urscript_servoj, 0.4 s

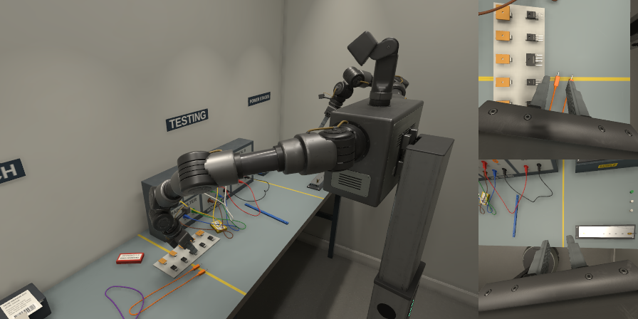R joints 125 76 -101 132 -79 10 130, 435 -395 410, 38 20 -91, 34 -94 -6, 30. L joints 85 54 -128 67 -43 39 18, 498 469 101, -6 -47 -88, -100 7 3, 30. Torso joints 916. Base. Camera -231 964 807, 64 -68 -37, -73 -68 -2
servoj([2.1891, 1.3238, -1.7625, 2.3057, -1.3872, 0.1673, 2.2756]) # right
rq_move(186) # right
servoj([1.4815, 0.9428, -2.2287, 1.1760, -0.7459, 0.6860, 0.3223]) # left
rq_move(186) # left
set_torso([0.916])
set_base([0.000, 0.000, 0.0000])

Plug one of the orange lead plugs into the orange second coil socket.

servoj([2.1854, 1.3262, -1.7646, 2.3076, -1.3840, 0.1626, 2.2744]) # right
servoj([1.4024, 0.9176, -2.1771, 1.0962, -0.7721, 0.7022, 0.1700]) # left
set_torso([0.918])
set_base([0.000, 0.000, -0.0001])
